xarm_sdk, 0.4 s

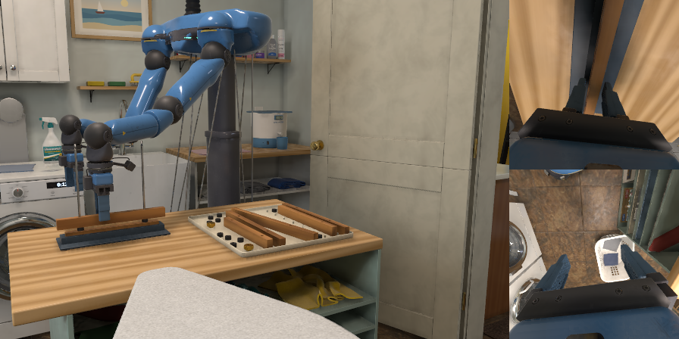R 562 -19 916, 0 0 -100, 7 100 0, 94. L 659 438 912, 0 0 -100, 23 97 0, 32. Base. Camera 1192 1666 1245, -66 -73 -16, -74 67 0
right.set_servo_cartesian([561.9, -18.6, 916.3, 180.0, -0.2, 176.0])
right.set_gripper_position(850)
left.set_servo_cartesian([659.0, 438.4, 911.8, 179.9, -0.1, 166.7])
left.set_gripper_position(290)
base.move(0.0, 0.0, 0.0)

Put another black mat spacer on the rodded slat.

right.set_servo_cartesian([562.1, -18.6, 916.1, 180.0, -0.2, 176.0])
left.set_servo_cartesian([661.1, 442.6, 935.4, 180.0, 0.5, 166.9])
base.move(-0.1, 0.0, 0.0)
